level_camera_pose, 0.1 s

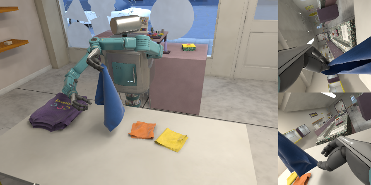R -338 638 1032, 93 25 -25, -26 0 -96, 28, tips 15 26 124, 21 68 125, 4 68 125. L -217 393 995, 66 43 -62, 61 18 77, 0, tips 13 -42 124, 22 -49 125, 3 -49 125. Base. Camera 1618, -2 48 88, 100 4 0
R416659508593525475474500404028t500500500i500500500m500500500 L446598499566543438561518577000t500500500i500500500m500500500 B500500500

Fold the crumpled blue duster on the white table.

R418660509596520480479501402027t500501500 Lt507465481i496523488m501512493
